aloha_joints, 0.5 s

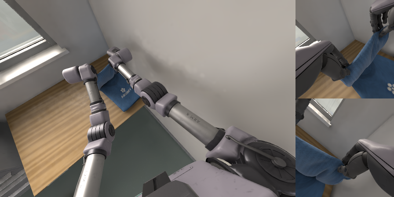R joints 63 -18 22 -4 -30 -8, 808 -26 290, 33 7 -94, 88 34 34, 3, tips 19 31 125, 21 50 126, 5 49 127, -11 47 122, -28 49 109. L joints 48 -12 59 -5 -65 10, 741 132 287, 8 -17 -98, -100 -1 -8, 4, tips 13 -30 124, 20 -48 125, 5 -49 127, -11 -50 123, -28 -49 109. Torso joints 570. Base. Camera 210 -24 877, 33 -16 -93, -43 -90 0
[0.839, -0.201, 1.022, -0.081, -1.127, 0.167, 0.04, 0.013, -0.030, 0.124, 0.020, -0.048, 0.125, 0.005, -0.049, 0.127, -0.011, -0.050, 0.123, -0.028, -0.049, 0.109, 1.107, -0.306, 0.379, -0.073, -0.517, -0.135, 0.04, 0.019, 0.031, 0.125, 0.021, 0.050, 0.126, 0.005, 0.049, 0.127, -0.011, 0.047, 0.122, -0.028, 0.049, 0.109, 0.570, 0.000, 0.000, 0.000]

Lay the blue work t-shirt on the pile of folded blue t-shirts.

[0.798, -0.209, 1.068, -0.074, -1.136, 0.157, 0.00, 0.020, -0.070, 0.105, 0.019, -0.027, 0.114, 0.005, -0.036, 0.119, -0.011, -0.047, 0.122, -0.028, -0.049, 0.109, 1.010, -0.308, 0.545, -0.076, -0.596, -0.164, 0.00, 0.020, 0.070, 0.106, 0.019, 0.027, 0.114, 0.005, 0.037, 0.119, -0.011, 0.046, 0.122, -0.029, 0.049, 0.109, 0.570, 0.000, 0.000, 0.000]
